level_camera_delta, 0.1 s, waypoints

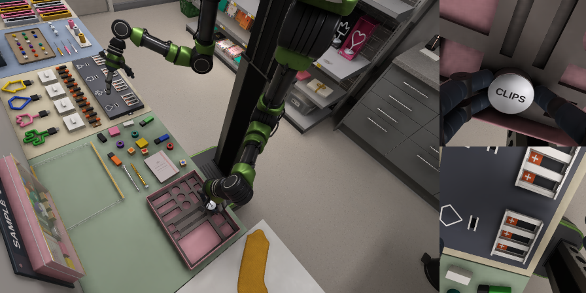R -342 772 869, 0 100 0, 45 0 89, 126, tips 0 -75 146, 12 74 147, -12 74 147. L 103 848 341, 2 100 -1, -81 2 59, 36, tips 0 27 145, 12 -26 147, -12 -27 147. Base. Camera 1730, 13 80 58, 99 -16 0

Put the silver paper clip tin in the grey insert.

R500500500500500500500t500500500i500500500m500500500 L500498500500500500507t500503500i500497500m500497500 B500500500
